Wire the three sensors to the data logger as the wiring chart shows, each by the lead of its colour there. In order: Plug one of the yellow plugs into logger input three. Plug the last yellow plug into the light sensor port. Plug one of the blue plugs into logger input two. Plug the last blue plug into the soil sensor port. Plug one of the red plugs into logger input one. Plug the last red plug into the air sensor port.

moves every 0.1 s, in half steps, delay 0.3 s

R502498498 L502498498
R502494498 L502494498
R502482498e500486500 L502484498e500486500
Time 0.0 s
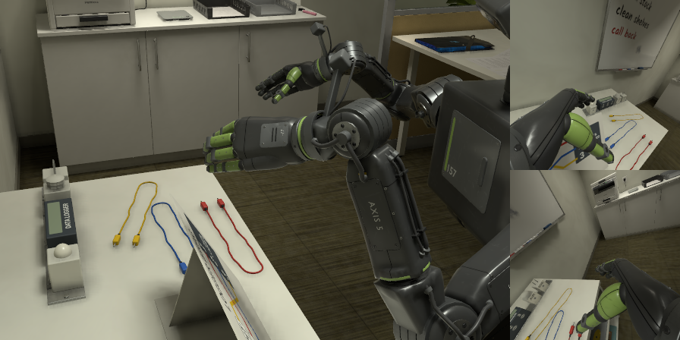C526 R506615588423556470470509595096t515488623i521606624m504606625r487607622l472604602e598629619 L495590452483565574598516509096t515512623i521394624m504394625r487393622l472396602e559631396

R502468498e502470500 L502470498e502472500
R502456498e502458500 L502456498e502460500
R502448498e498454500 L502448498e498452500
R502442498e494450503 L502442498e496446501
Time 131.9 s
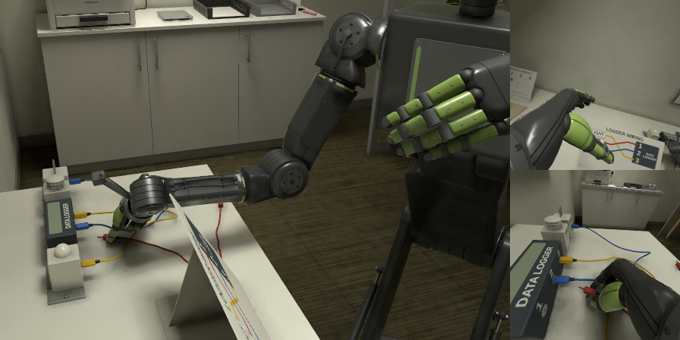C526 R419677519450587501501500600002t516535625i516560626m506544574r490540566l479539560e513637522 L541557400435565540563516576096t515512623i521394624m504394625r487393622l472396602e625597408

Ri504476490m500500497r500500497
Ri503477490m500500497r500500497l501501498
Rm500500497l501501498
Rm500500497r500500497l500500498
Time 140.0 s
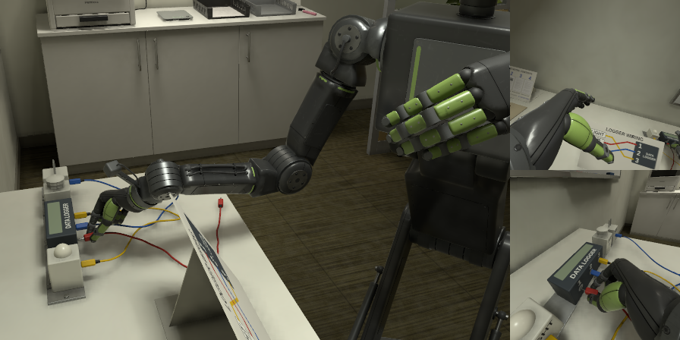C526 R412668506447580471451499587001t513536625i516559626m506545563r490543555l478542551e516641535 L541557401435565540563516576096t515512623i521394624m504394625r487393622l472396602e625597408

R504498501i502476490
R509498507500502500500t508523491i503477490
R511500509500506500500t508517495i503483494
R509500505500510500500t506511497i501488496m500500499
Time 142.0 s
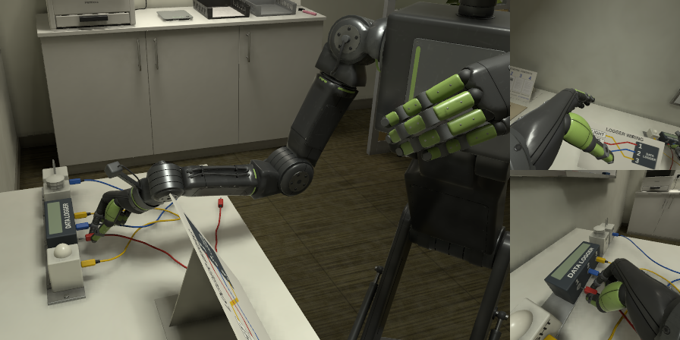C526 R413668507447580472453500588001t516536625i516559626m506545562r490543555l478542551e517641534 L541557401435565540563516576096t515512623i521394624m504394625r487393622l472396602e625597408

hold
Rt501514496i502487496m500500501
Rt501516495i503484495
Rt501518494i503482493
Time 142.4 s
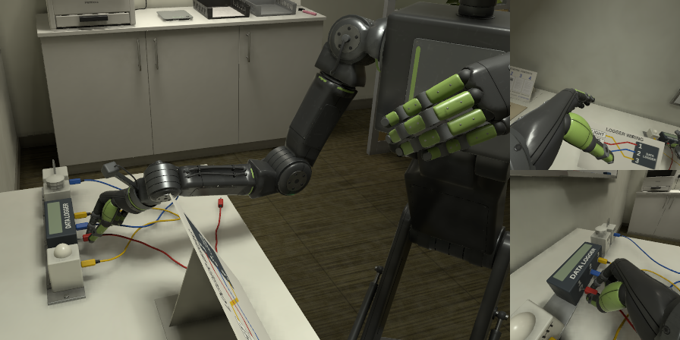C526 R412668506447580472453500588001t515536625i516559626m506545562r490543555l478542551e516640534 L541557401435565540563516576096t515512623i521394624m504394625r487393622l472396602e625597408

Rt502519493i504479492
Rt502522491i504476490
R498498496499500502500t503523491i504476490
R495498493
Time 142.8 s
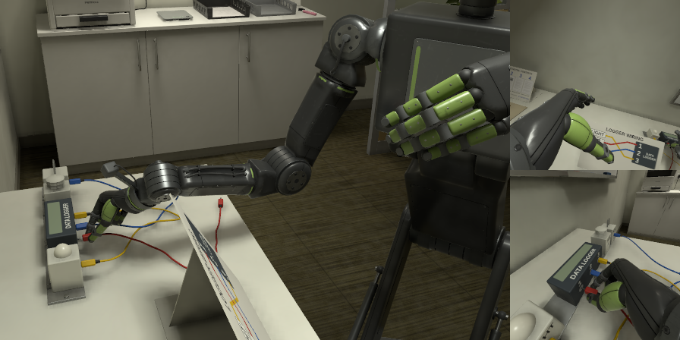C526 R412668506447580472453499588000t515537625i516559626m506545563r490543555l478542551e516640534 L541557401435565540563516576096t515512623i521394624m504394625r487393622l472396602e625597408

R493496489499498502500
R493494489499498502500
R495496493
R497498498
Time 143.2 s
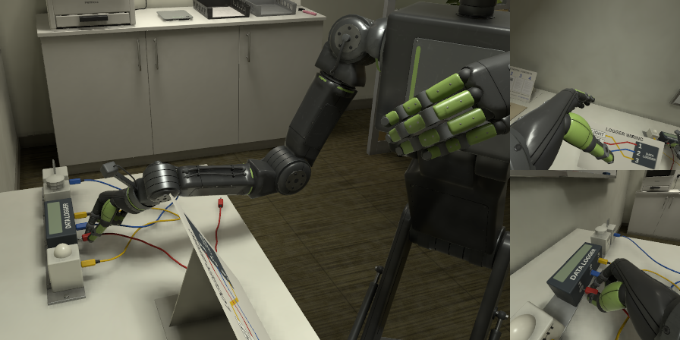C526 R411668506446580472454500589000t514537625i515559626m506545563r490543555l478542551e515640533 L541557401435565540563516576096t515512623i521394624m504394625r487393622l472396602e625597408

R497496498
hold
hold
hold
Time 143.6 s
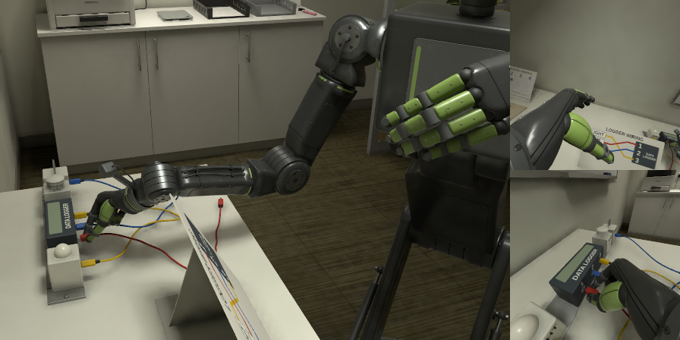C526 R411668506446579472454500589000t514537625i515559626m506545563r490543555l478542551e515640533 L541557401435565540563516576096t515512623i521394624m504394625r487393622l472396602e625597408

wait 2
R501496498t502512496i502487496
R506496502500500500500t500501500i500499500
R515498507t500498500i500502500
R527498511501502498500t500496500i500504500
R527502511503508492500t500494499i500505499m500500502r500499502l500499501
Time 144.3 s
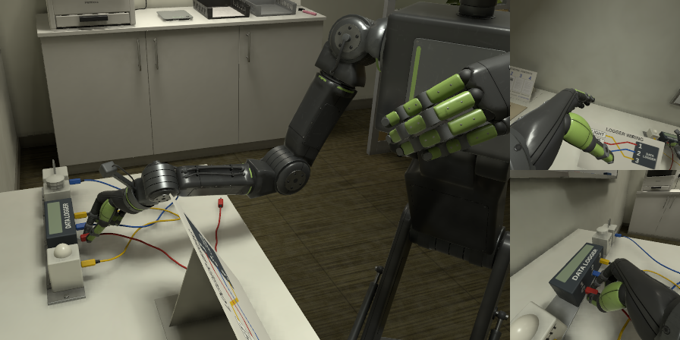C526 R411668506446580472454500589001t515536625i515560627m506545563r490543555l478542551e515640533 L541557400435565540563516576096t515512623i521394624m504394625r487393622l472396602e625597408

R517502508503510490500i499503499m500501504r500498506l501497503
R509504505503510490500t500497500i499501499m500500505r500499504l501498505
R505504504505508491500i500499500m500498507r500498506
R503502502r500499505l500500502
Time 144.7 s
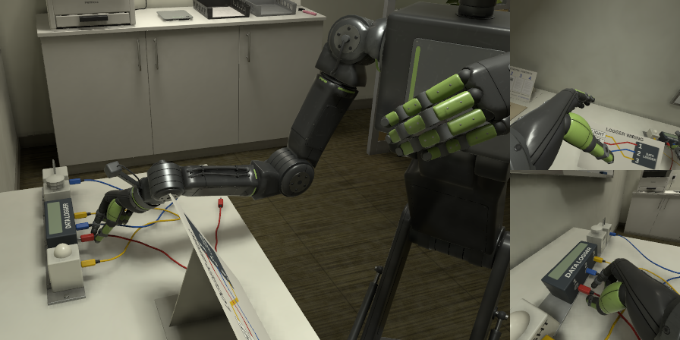C526 R415668508449582476458500591009t515531624i515565626m506545565r490542558l478540552e517641532 L541557401435565540563516576096t515512623i521394624m504394625r487393622l472396602e625597408

Rt500501500m500499504r500499505l500500503
Ri500499500r500500502
Rm500500502r500500501
Rl500500502
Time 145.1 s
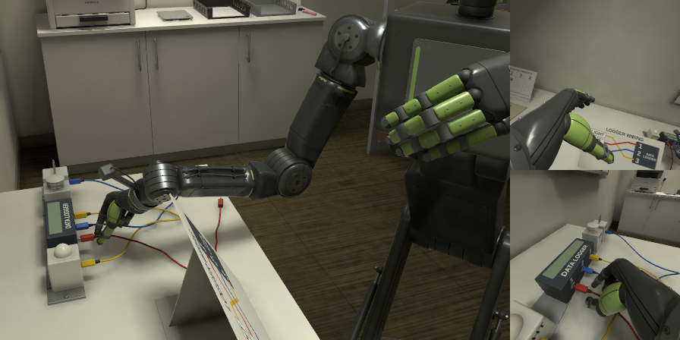C526 R416670508451585479461500592009t515530625i515564626m507543572r490540565l478539557e516640531 L541557400435565540563516576096t515512623i521394624m504394625r487393622l472396602e625597408

hold
Rt500506500i500493500
R500498500l501500500
R500500500500502500500t500506500i501493500
Rt500505500i501493500
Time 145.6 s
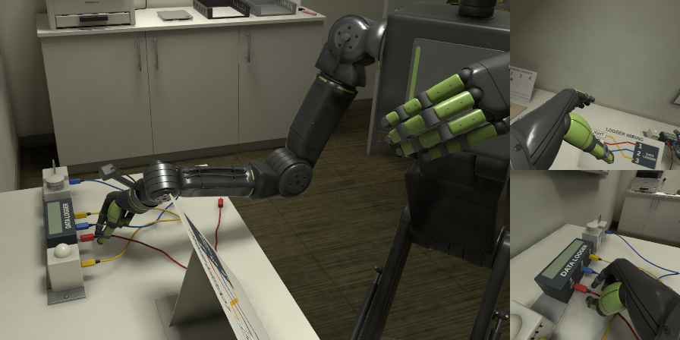C526 R416670508451585479461500592006t515532625i515562626m507543574r490540566l478539560e516640531 L541557401435565540563516576096t515512623i521394624m504394625r487393622l472396602e625597408

R500496500t500505499i501493499
R497496500t501506500
R494494498499498502500t501504499i501495499
R495494496t502511496i502488496m500500498r500500498l500500499
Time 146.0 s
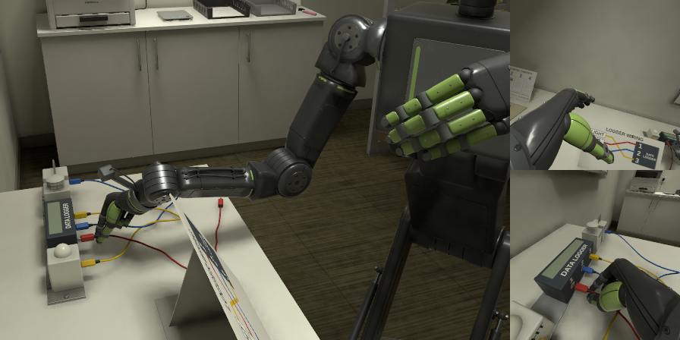C526 R415670508451585480462500592000t514538625i516554626m507543574r490540566l479539559e516640530 L541557401435565540563516576096t515512623i521394624m504394625r487393622l472396602e625597408

R495494496t503519493i504480492m500500497r500500497l500500497
R495496496499500502500t503523490i504476489m500500497r500500497
Rt503522491m500500497r500500497l501501497
Rm500500497r500500497
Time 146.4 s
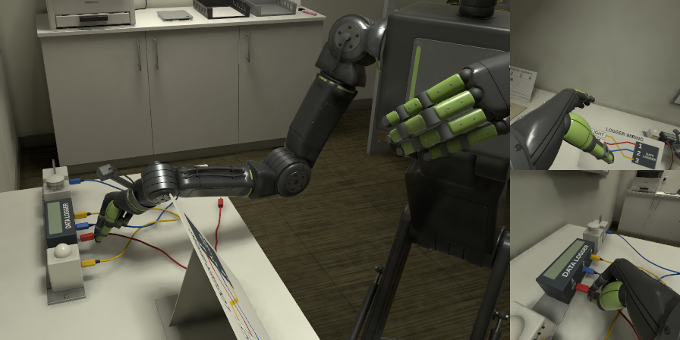C526 R415670508451585479461500592000t514540624i516552626m507543572r490540564l479539558e515639530 L541557401435565540563516576096t515512623i521394624m504394625r487393622l472396602e625597408

Rm500500497r500500497l501501498
Rm500500497r500500497l500500498
hold
Rm500500497r500501497l500500498
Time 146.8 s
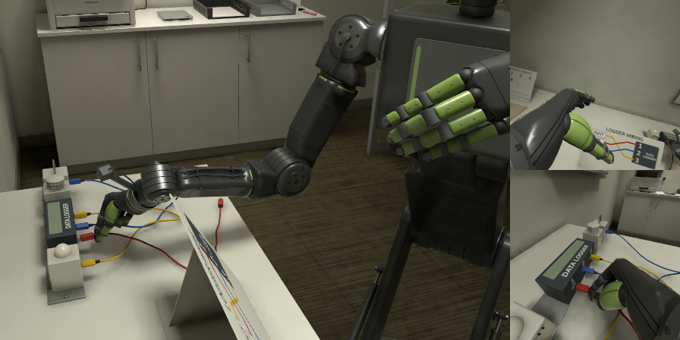C526 R415670508451585479461500592000t514541624i517551626m507543568r490540560l479540555e515639530 L541557401435565540563516576096t515512623i521394624m504394625r487393622l472396602e625597408

R495492496
R492492494498498503500
R486490486496498505500m500501498r499501499l500501499
R481490482496498505500
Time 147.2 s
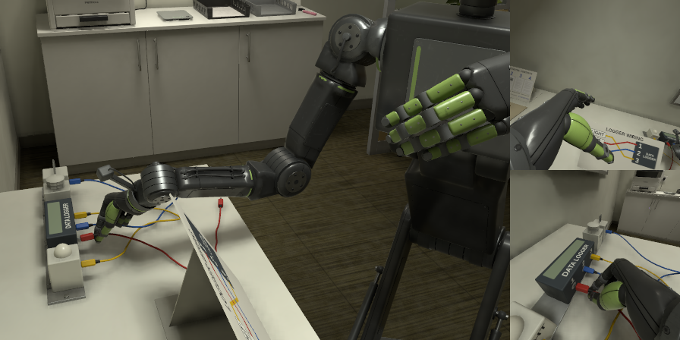C526 R415670508451585479461500592000t514541624i517551625m507543565r490541557l479540552e515639530 L541557401435565540563516576096t515512623i521394624m504394625r487393622l472396602e625597408

R478488480496496505500
R476488481496496505500m500501500r500502499l500501499
R478486480
R478484480
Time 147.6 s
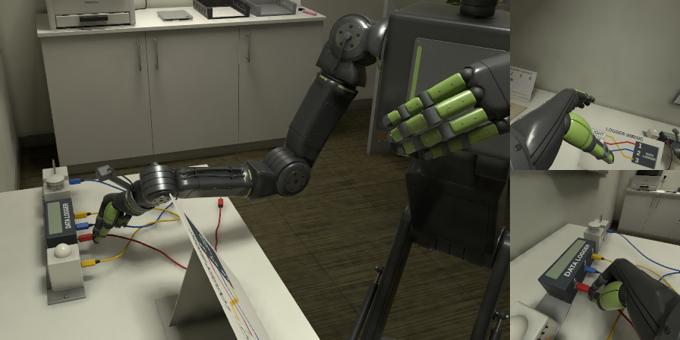C526 R414670507451584478461501592000t514541624i517551626m507544563r490542556l478541551e514639529 L542557401435565540563516576096t515512623i521394624m504394625r487393622l472396602e625597408

R476486481497496508500
R475488483
R478486486498496506500
R480486487498498503500
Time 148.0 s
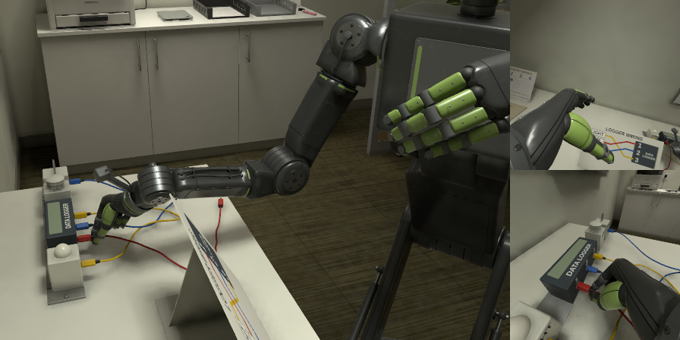C526 R413670506450584478461501592000t513542624i517552626m507545563r490543556l478542551e514638529 L542557401435565540563516576096t515512623i521394624m504394625r487393622l472396602e625597408

R483488486e484492500
R483488486499498504500e486494502
R483488486499496504500e490494497
hold
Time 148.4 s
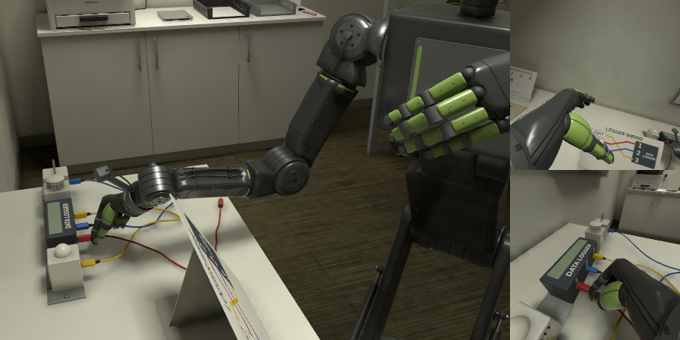C526 R413670506451584478462502592000t513542624i517552626m507545563r490543556l478542551e514638529 L542557401435565540563516576096t515512623i521394624m504394625r487393622l472396602e625597408

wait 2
R492492494499498502500t504516494i503481492r500499501l500499501
R498496499500500500500t503499498i501499498m500499505r500498504l501498503
R500498500t502480501i498519500m500498508r500498507l501498506
R498496499499500502500t501474501i498526500m500500506r500498508
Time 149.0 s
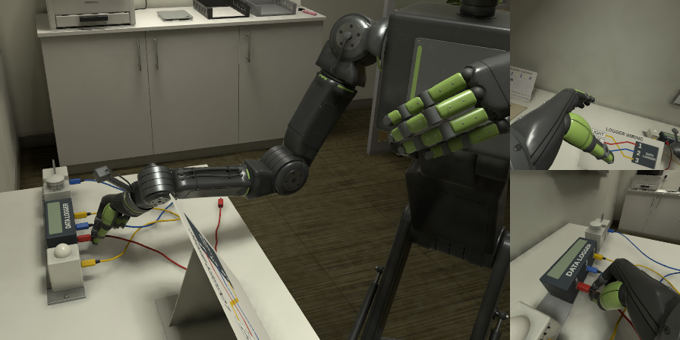C526 R413670507451584478461501592000t513542624i517552626m507545563r490543556l478542551e514639530 L542557401435565540563516576096t515512623i521394624m504394625r487393622l472396602e625597408

R502490501t500477501i498528500m500500506l500499503
R506484505t500489500i499513499m500499503r500499503l500500502
R509474505i500503500m500500503r500500502l500500502
R511466506
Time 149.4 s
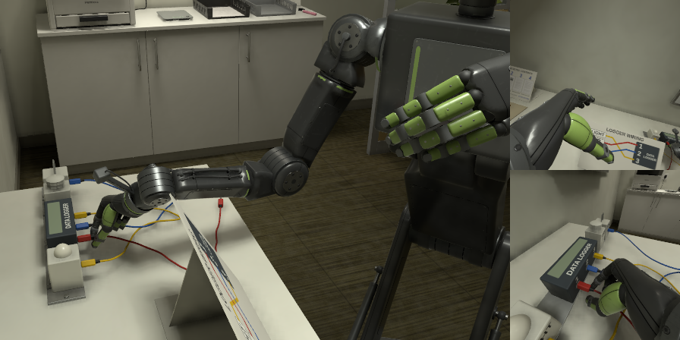C526 R413671506451584478461501592021t515522625i516572626m507544570r490540564l479540556e514639529 L541557400435565540562516576096t515512623i521394624m504394625r487393622l472396602e626597408

R512462514498496503500i500498500l500500501
R512466527493492505500l501500501
R512476550487484513500
R513488571481478521500
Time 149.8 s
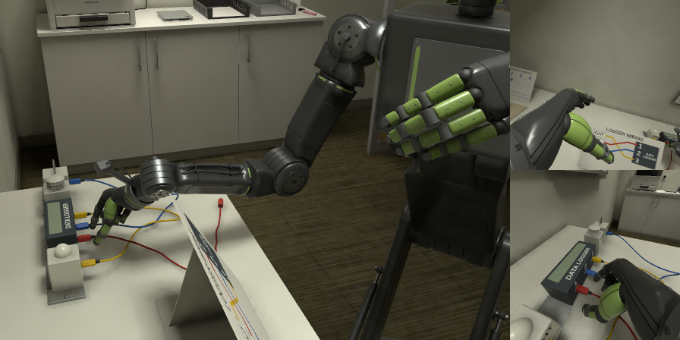C526 R415665507451584478461502592032t515515625i515579625m507544574r490540566l478540558e515640531 L541557401435565540563516576096t515512623i521394624m504394625r487393622l472396602e625597408

R515498591481474528500e565520618
R518506600480476532500e574510622
R521514603482490536500e583506588
R525522598484508536500e586510532
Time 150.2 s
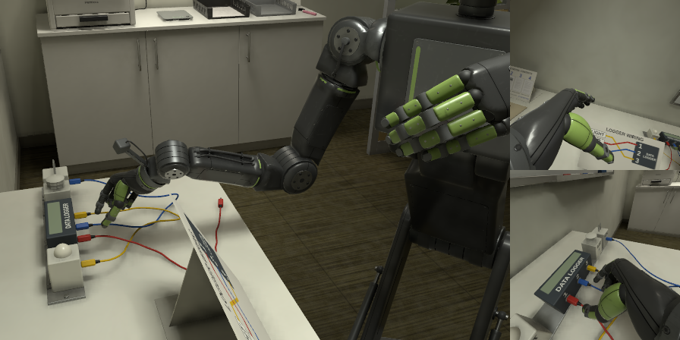C526 R417661519445575462449506586031t515515625i515578625m507544574r490540566l479540559e526644549 L541557401435565540563516576096t515512623i521394624m504394625r487393622l472396602e625597408

R528520571489530527500e571520452
R530516539492548514500e550522384
R532512515492558504500e527514371
R533510503491560498500e506502405
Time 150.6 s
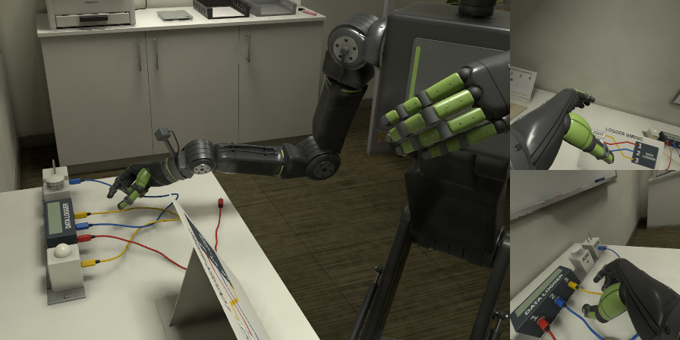C526 R421664541430555454446503584031t515515625i515578625m507544574r490540566l479540559e543647557 L541557401435565540563516576096t515512623i521394624m504394625r487393622l472396602e625597408

R533506500491560495500e489498443
R534500499489558494500e476496466
R537498498488558493500e470496467
R541496499487558490500e466494466
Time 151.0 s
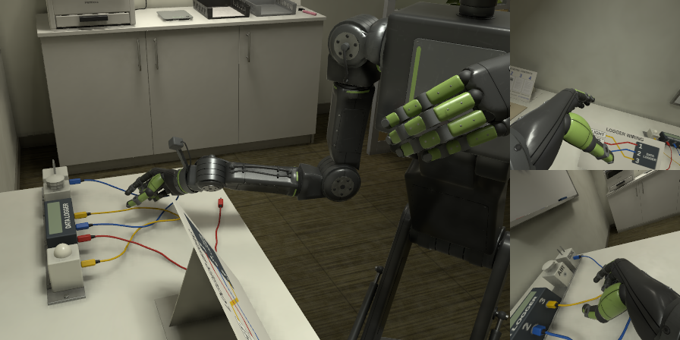C526 R427667545415551483484507598031t515515625i515578625m507544574r490540566l479540559e546648538 L541557400435565540563516576096t515512623i521394624m504394625r487393622l472396602e625597408

R546494500484558488500e466490453
R549492503483556486500e466488456
R555492505484554485500e467488464
R558490510484554482500e467488461
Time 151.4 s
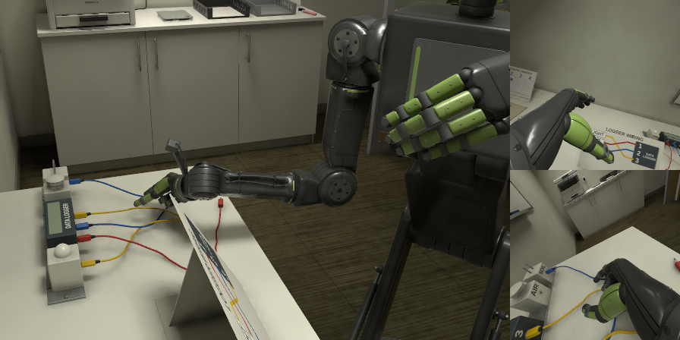C526 R435667547418555514526515595031t515515625i515578625m507544574r490540566l479540559e540647530 L541557401435565540563516576096t515512623i521394624m504394625r487393622l472396602e625597408

R563490514483554479500e468484457
R566490516483554476500e469482455
R568490518484554475500e469480455
R569492519485552473500e470480461
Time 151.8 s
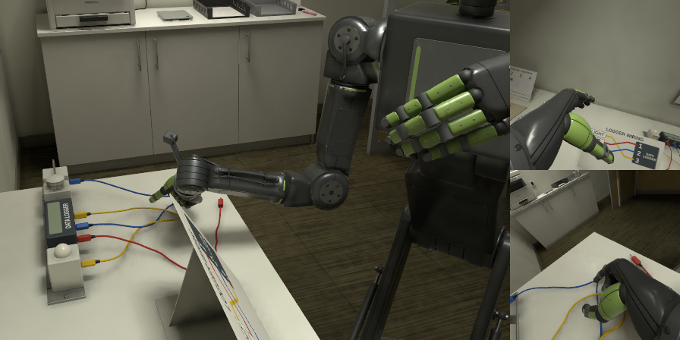C526 R448667550435567536563521575031t515515625i515578625m507544574r490540566l479540559e534644523 L541557401435565540563516576096t515512623i521394624m504394625r487393622l472396602e625597408

R565494521489548476500e471474452
R558498520490542477500e472468442
R550504514492536478500e471468449
R541508512494530482500e474474465
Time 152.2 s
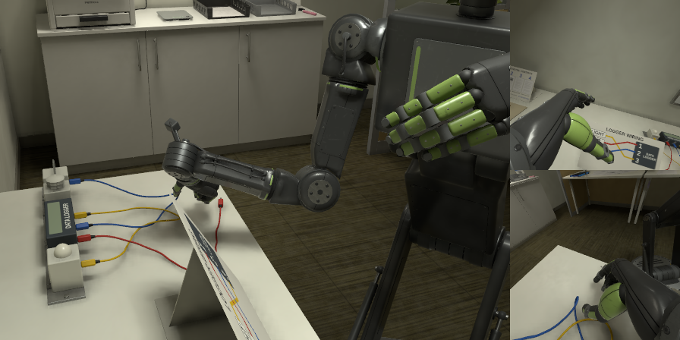C526 R463666554464580548589513544031t515515625i515578625m507544574r490540566l479540559e529640514 L541557400435565540563516576096t515512623i521394624m504394625r487393622l472396602e625597408

R528514509496522489500e479482481
R516516505498514493500e488490493
R508508503500508497500
R503502502
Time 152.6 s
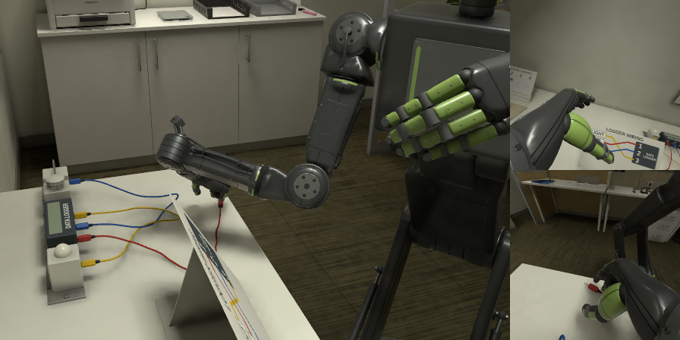C526 R474668558488586549598502520031t515515625i515578625m507544574r490540566l479540559e524635506 L541557400435565540563516576096t515512623i521394624m504394625r487393622l472396602e625597408

hold
hold
hold
R506502502500506500500t500505500i500495500
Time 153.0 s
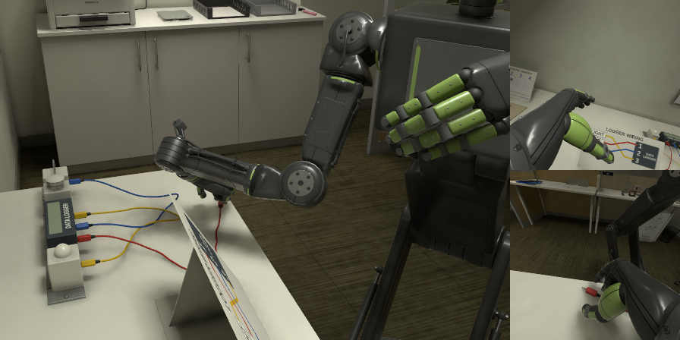C526 R475670558492587549599500515031t515515625i515578625m507544574r490540566l479540559e523634506 L541557401435565540563516576096t515512623i521394624m504394625r487393622l472396602e625597408

R510508500501512498500
R513516500501514498500t500505500e490490490
R510520500500514500500t500505500i500496501e488488486
R507522501i500496501e491492488
R504520501t500505500i500495500e495494493
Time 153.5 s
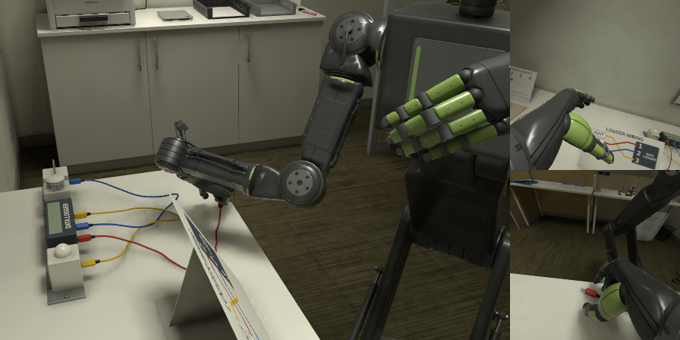C526 R477672558496586550600499509025t515519625i515574625m507544574r490540566l479540559e522634505 L541557401435565540563516576096t515512623i521394624m504394625r487393622l472396602e626597408

R503512500t500505500i500493500
Rt499505500i500493500
Rt499505500
R499504502499500502500t499505500i500491499
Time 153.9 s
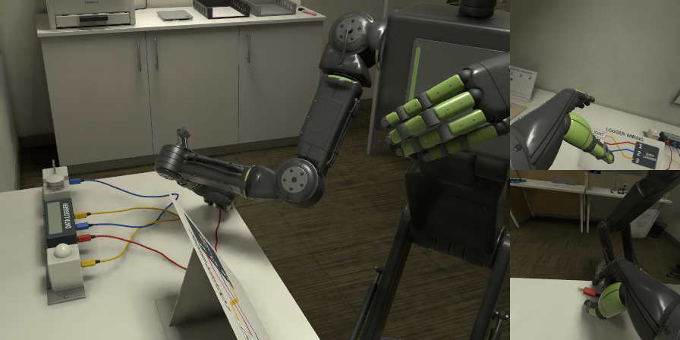C526 R478676558498586550600499504018t516524625i515570626m507544574r490540566l479540559e521632503 L541557400435565540563516576096t515512623i521394624m504394625r487393622l472396602e625597408

Rt500505500i501491499
Rt500506499i501492499
Rt499506500i500494500
Rt499506499i500495500
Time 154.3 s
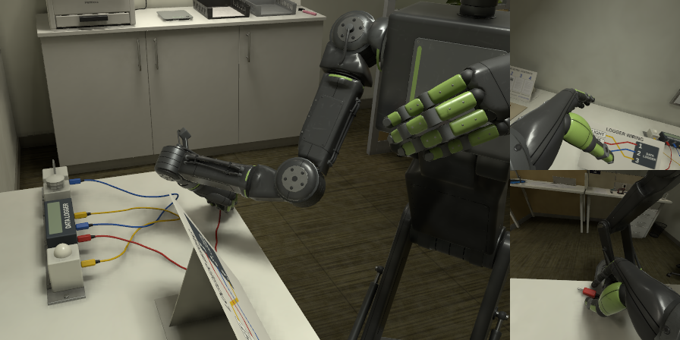C526 R478676558498586550600500504009t516529625i516562626m507544574r490540566l479540559e521632503 L541557400435565540563516576096t515512623i521394624m504394625r487393622l472396602e625597408

Rt499505498i500496498
Rt500513495i502489495m500500497r500500497l500500498
Rt501521492i503482491
Rt501522492i504481491m500500497r500500497l500500497
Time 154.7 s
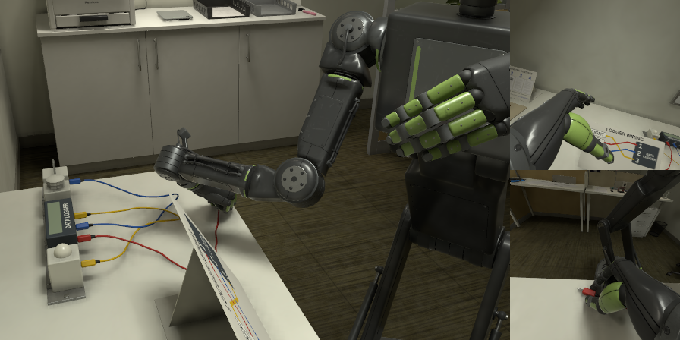C526 R478676558498586550600500504003t516532625i516556626m507544574r490540566l479540559e521632503 L541557400435565540563516576096t515512623i521394624m504394625r487393622l472396602e625597408

Rm500500497r500500497
Rm500500497r500500497l501501498
Rm500500497r500500497l501501498
Rm500500497r500500497l500501498
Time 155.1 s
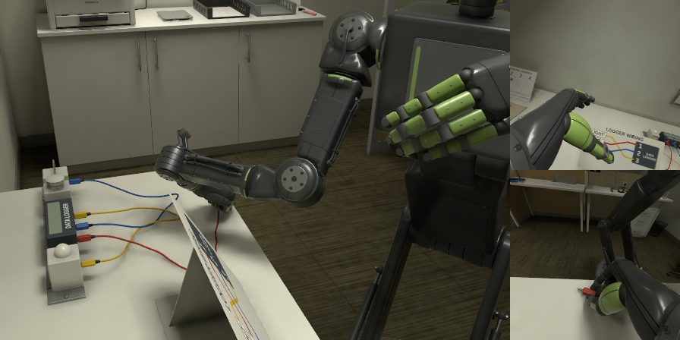C526 R478676558498586550600500504001t516533624i516555625m507544571r490540563l479540556e521632503 L541557400435565540563516576096t515512623i521394624m504394625r487393622l472396602e625597408

R502500501
R499486502500496500500m500500497r500501497l500500498
R496472502500492500500
R490468503502486501500t501515495i502487495m500500497l500501498
R482474504502480501500t500509498i501492498m500501498r499501499e508508506
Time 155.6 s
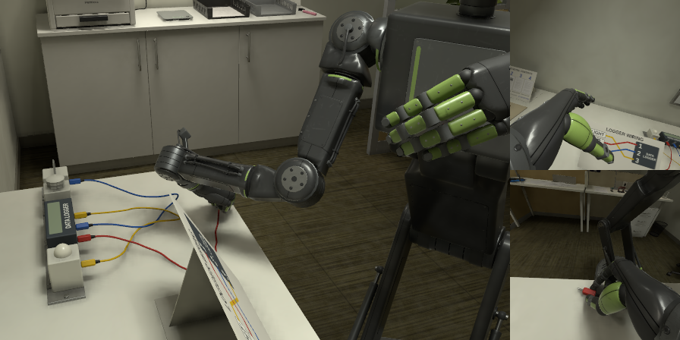C526 R478676558498586550600500505001t516533624i516555625m507544566r490540559l479541553e521632503 L541557400435565540563516576096t515512623i521394624m504394625r487393622l472396602e625597408

R476480504502474501500l500501499e511518521
R471486505503470500500t501509498r500501499e515524532
R465492506503466500500r500502499e514524534
R462496506502462501500e513518526
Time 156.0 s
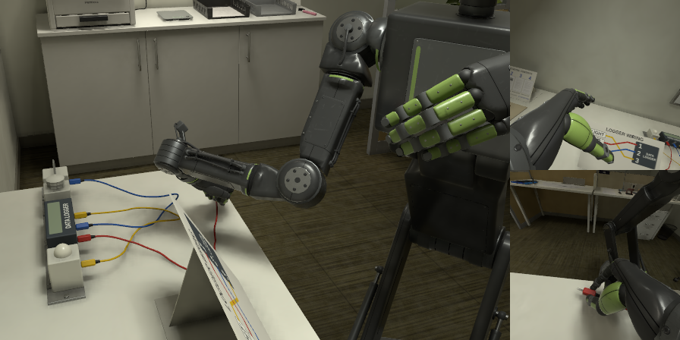C526 R474671558491586550599501517002t515533624i516557625m507545563r490541557l478542551e523634505 L541557400435565540563516576096t515512623i521394624m504394625r487393622l472396602e625597408

R461498505500462503500
R460498502502462501500
R458498502502462501500
R455498503502462501500
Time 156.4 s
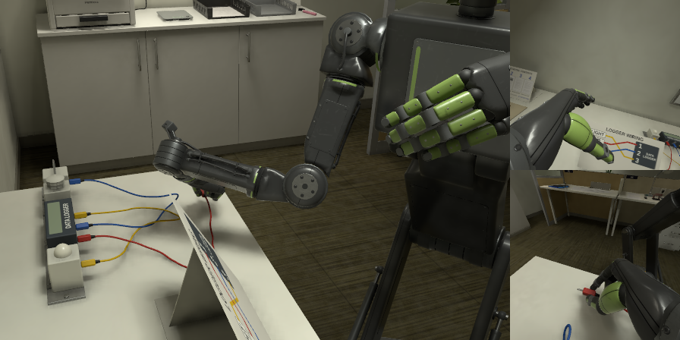C526 R466669559478585547591501542003t515533625i516557626m507545563r490543556l478542551e526638510 L541557401435565540563516576096t515512623i521394624m504394625r487393622l472396602e625597408

R453496501500462500500
R449494500500462500500
R446492501500462503500t501511497i502489496
R441488497499462502500
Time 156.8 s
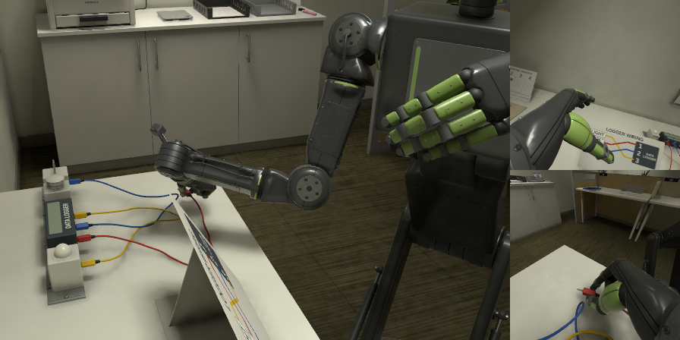C526 R456670559465585540576500566003t515533625i516557626m507545563r490543556l478542551e526639513 L541557400435565540563516576096t515512623i521394624m504394625r487393622l472396602e625597408

R438484495499462502500
R434482494499462502500
R434480494498462499500t501512496i502488496
R432478495498462499500
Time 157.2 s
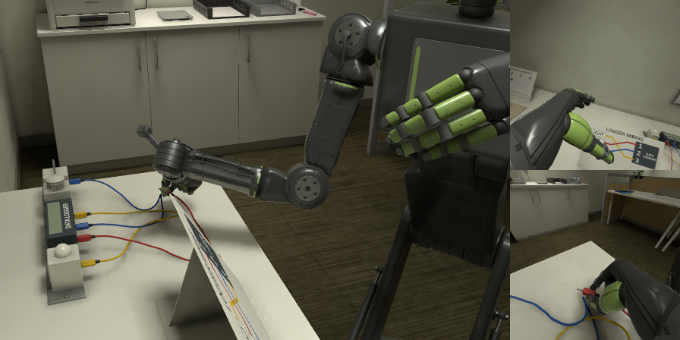C526 R443668558456585528554501584002t515533625i516556626m507545563r490543556l478542551e524640517 L541557401435565540563516576096t515512623i521394624m504394625r487393622l472396602e625597408

R432480495499462502500t501511497i502489497
R435484495499462502500t501512497i502488496
R440488496500462500500t501514496i502485495
R444492500500464500500t501517495i502483493
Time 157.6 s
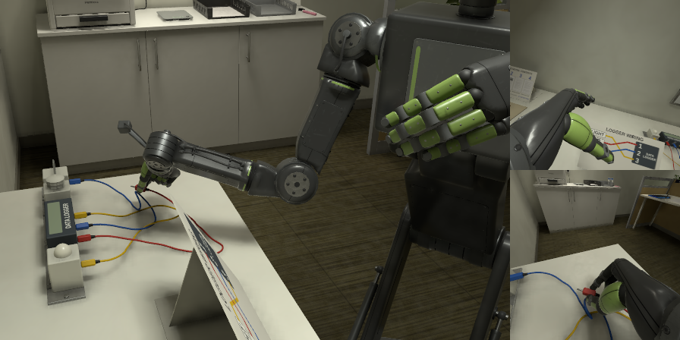C526 R427664556450586513528501596002t515534624i516557626m507545563r490543556l478542551e518639522 L541557401435565540563516576096t515512623i521394624m504394625r487393622l472396602e625597408

R446496501502464501500t502519494i503481492
R450498502503462500500t502521493i504479491
R456502501503464500500t503523491i504477490e482496539
R460506502500470500500i503477490
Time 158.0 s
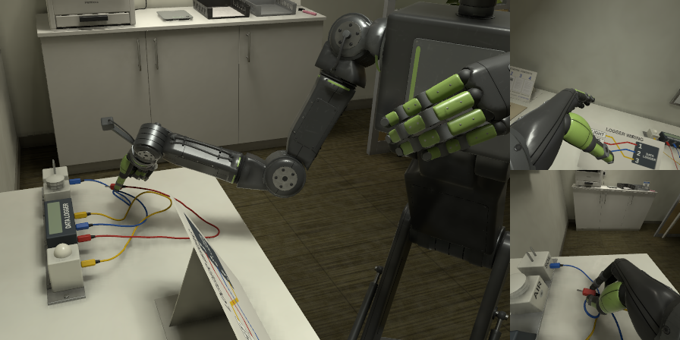C526 R414663555449586499501501600002t515534625i516556626m507545563r490543556l478542551e512637527 L541557401435565540563516576096t515512623i521394624m504394625r487393622l472396602e625597408

R470510502500474500500
R479510501500478500500
R484512500500484500500t503519493i504480491
R492512501500490500500t502513496i502486495m500500499
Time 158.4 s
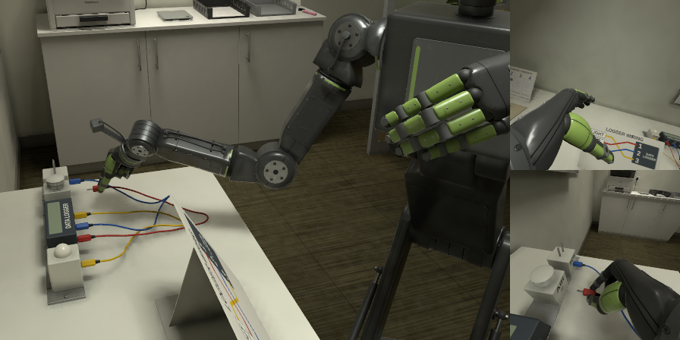C526 R404665555452587488476500597001t514534624i516556626m507545563r490543556l478542551e508636535 L541557401435565540563516576096t515512623i521394624m504394625r487393622l472396602e625597408

R497508500t502511497i502488496
R498500499502498501500
R498496499
R498496499
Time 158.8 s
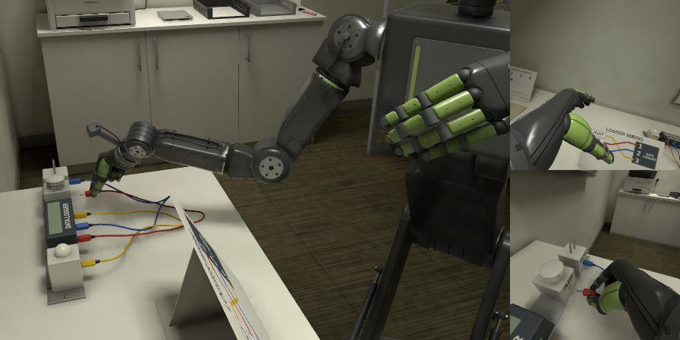C526 R400668554454587483466500594002t514534625i516556626m507545563r490543556l478542551e507636537 L541557401435565540563516576096t515512623i521394624m504394625r487393622l472396602e626597408

hold
hold
hold
hold
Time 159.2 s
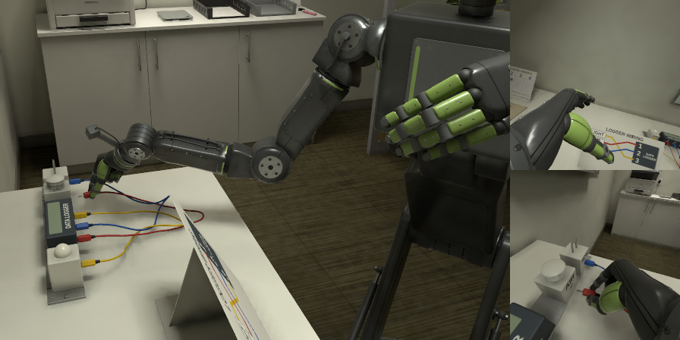C526 R399668554453587483465499594002t514533625i516556626m507545562r490543556l478542551e507636537 L541557401435565540563516576096t515512623i521394624m504394625r487393622l472396602e626597408

hold
R500498500499504502500
R498498499499508502500
R497498498498510503500
R497496498498512503500
R498498499499510502500
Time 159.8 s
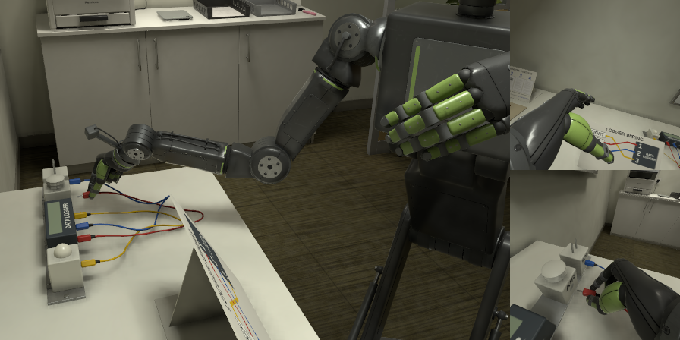C526 R399668554452586484468500595002t514533625i516556626m507545562r490543556l478542551e506635536 L541557401435565540563516576096t515512623i521394624m504394625r487393622l472396602e626597408

R498498499500508503500
R496496499
R492496497
R491496495
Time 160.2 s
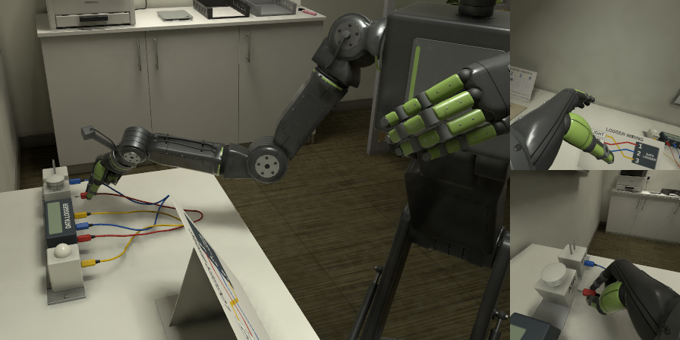C526 R398669554450585487475500597002t514533625i516556626m507545562r490543556l478542551e505634534 L541557401435565540563516576096t515512623i521394624m504394625r487393622l472396602e626597408

R491496495
R494496498
R498496499
Rt502513496i502487495
